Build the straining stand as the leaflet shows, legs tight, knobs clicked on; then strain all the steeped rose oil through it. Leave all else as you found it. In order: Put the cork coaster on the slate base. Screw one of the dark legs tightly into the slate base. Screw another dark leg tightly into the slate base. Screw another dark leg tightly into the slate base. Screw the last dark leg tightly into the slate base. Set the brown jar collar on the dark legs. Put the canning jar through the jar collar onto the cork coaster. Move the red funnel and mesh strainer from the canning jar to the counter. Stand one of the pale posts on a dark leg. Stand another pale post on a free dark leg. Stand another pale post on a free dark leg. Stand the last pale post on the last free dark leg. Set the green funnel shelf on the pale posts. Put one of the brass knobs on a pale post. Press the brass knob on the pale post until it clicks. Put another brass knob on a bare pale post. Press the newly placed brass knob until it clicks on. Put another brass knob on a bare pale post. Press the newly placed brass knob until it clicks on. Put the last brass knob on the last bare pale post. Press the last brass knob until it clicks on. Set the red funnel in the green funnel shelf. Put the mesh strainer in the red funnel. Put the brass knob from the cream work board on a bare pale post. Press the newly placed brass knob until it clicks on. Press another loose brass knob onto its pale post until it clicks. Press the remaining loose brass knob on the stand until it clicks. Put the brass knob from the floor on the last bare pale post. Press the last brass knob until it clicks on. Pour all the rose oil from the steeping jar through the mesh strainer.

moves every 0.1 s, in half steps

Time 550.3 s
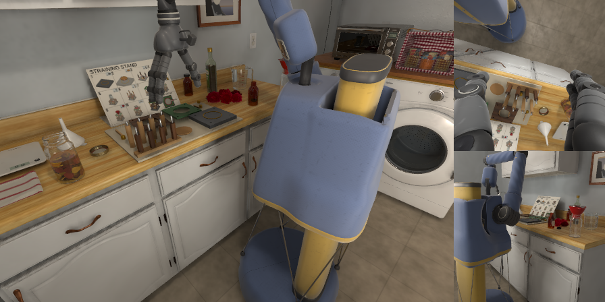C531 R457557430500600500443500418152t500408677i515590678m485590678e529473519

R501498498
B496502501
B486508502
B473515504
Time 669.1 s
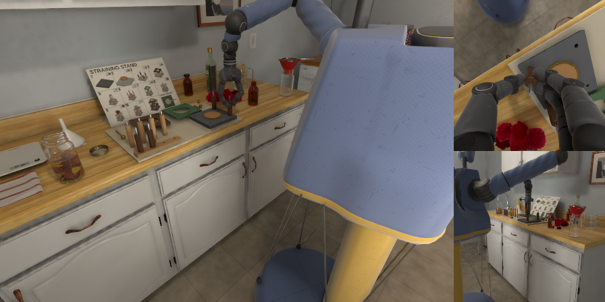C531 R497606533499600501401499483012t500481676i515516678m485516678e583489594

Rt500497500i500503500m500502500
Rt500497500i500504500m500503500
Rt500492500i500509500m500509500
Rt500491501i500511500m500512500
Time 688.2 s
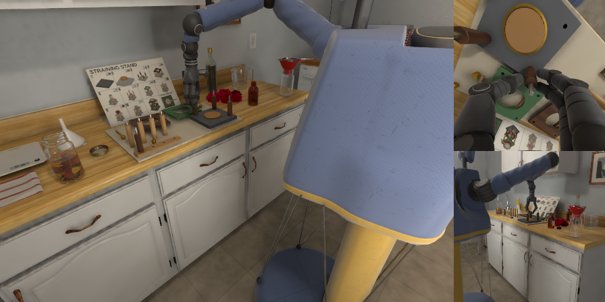C531 R452606536499600499484499401023t500477676i515523678m485523678e549489581

R498496496503398500500e494474481
R499498494503396500500
R498498496503396500500e494476481
R500496497502396501500
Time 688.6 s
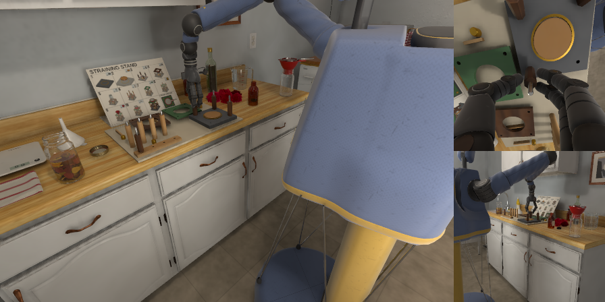C531 R451606536500600501555501416024t500476676i515523678m485523678e548483577

R499496494500396500500e497474480
R501498496500396500500
R499496494502396501500
R499498494502396501500t500499501e496474479
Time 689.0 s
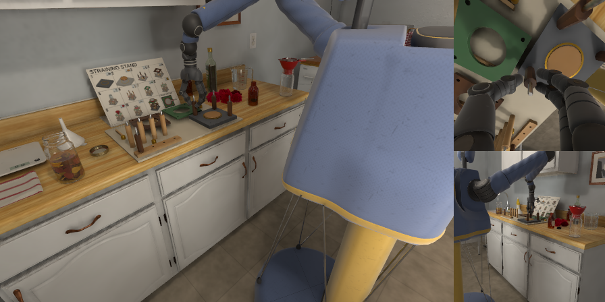C531 R451606536499600500597501476024t500476676i515523678m485523678e548477573

R501496496503396500500
R502496494503396500500
R501496496500394500500e498476476
R502498497500394500500
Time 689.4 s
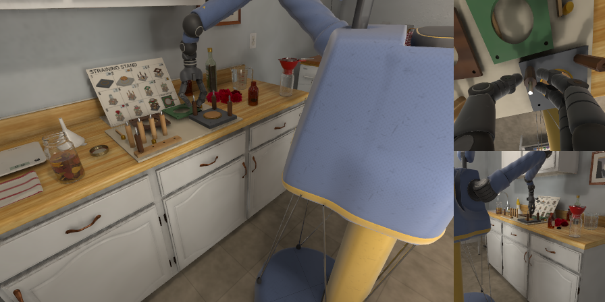C531 R451606535499600501587500549025t500475677i515523678m485523678e548470567

R501496496500396500500
R502496494500396500500e495474474
R502498497502396501500
R502496497502414501500
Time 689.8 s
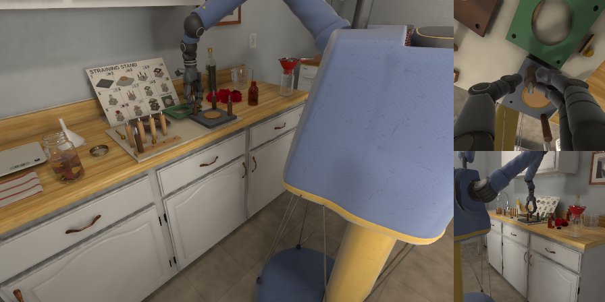C531 R451606535500600500538500592025t500475677i515523678m485523678e547464561

R502498497500454500500
R501498498500486500500
hold
hold
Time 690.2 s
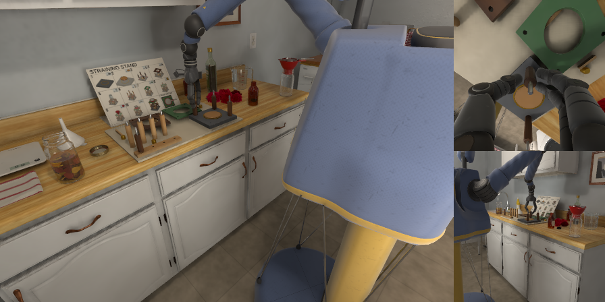C531 R452606535499600501509500600025t500475677i515523678m485523678e547463560

R501496496500502500500t500506500i500495500m500495500
Re498516513
R501496496500504500500t500506500i500494500m500495500
R501498498500506500500t500506500i500494500m500495500
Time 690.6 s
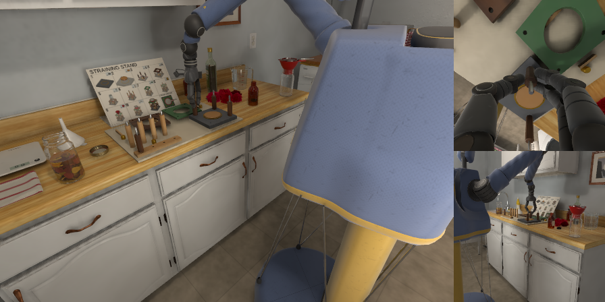C531 R452606535499600500511500599016t500480677i515519679m485519678e548464561

Rt500501500i500500499m500495500
R500498497500506500500t500503499i500498499m500499500
R500500497500514500500t500514494i500490496m500492497
R500498497500528500500t500524489i500481493m500484493
